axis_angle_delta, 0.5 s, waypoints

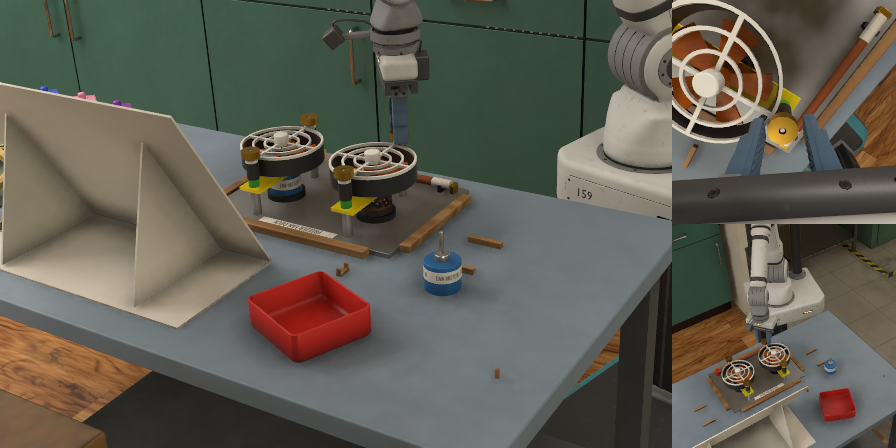R 447 -171 112, 1 0 -100, -63 -78 0, 34. Base. Camera 1480 894 699, -58 -68 -44, -74 67 -7

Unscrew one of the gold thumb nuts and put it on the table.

position: 0.1 0.0 0.0; rotation: 0.00 0.00 -1.00 35.7
base: 0.0 0.0 0.0
